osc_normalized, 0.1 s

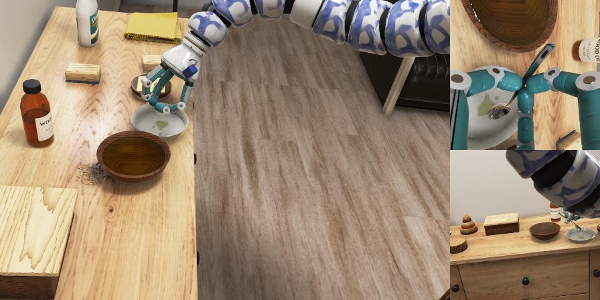R 674 76 95, 11 64 -76, 93 20 30, 6, tips 0 -12 132, 8 6 131, -8 6 131. Camera 56 654 688, 44 -63 -64, -75 -65 13

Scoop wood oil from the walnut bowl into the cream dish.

[-0.011, 0.019, -0.002, -0.107, -0.031, 0.010, 0.96, 0.000, 0.000, 0.000, 0.000, 0.000, 0.000, 0.000, 0.000, 0.000]
